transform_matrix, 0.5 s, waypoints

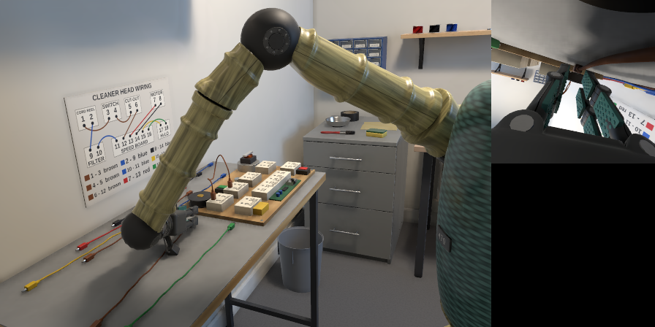R 757 -284 34, -21 -93 -30, 98 -22 -1, 23. Camera 500 701 499, 9 -95 -31, -100 -7 -6
matrix: 0.055 0.976 -0.213 0.757 0.299 -0.219 -0.929 -0.284 -0.953 -0.013 -0.303 0.034; gripper: 0.023

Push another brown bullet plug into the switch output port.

matrix: 0.055 0.975 -0.214 0.757 0.298 -0.220 -0.929 -0.284 -0.953 -0.012 -0.303 0.026; gripper: 0.000
